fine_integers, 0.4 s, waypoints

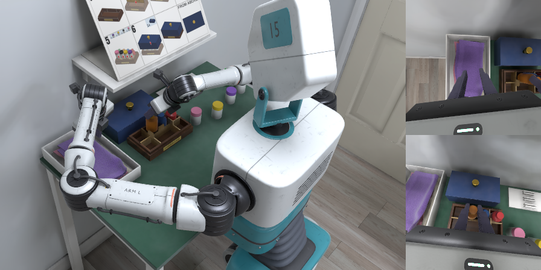R 569 -84 122, 58 -3 -81, -5 -100 0, 24. L 602 150 141, 30 -12 -95, 10 -98 15, 37. Base. Camera -263 754 1194, 41 -58 -70, -76 -64 8
56858,-8353,12236,29749,-714,9525,2384,60231,15013,14142,29644,1840,4496,3704,0,0,0

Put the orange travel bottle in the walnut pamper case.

56863,-8338,11672,29750,-714,9531,1709,60226,15005,14144,29644,1837,4496,3704,-1,2,12
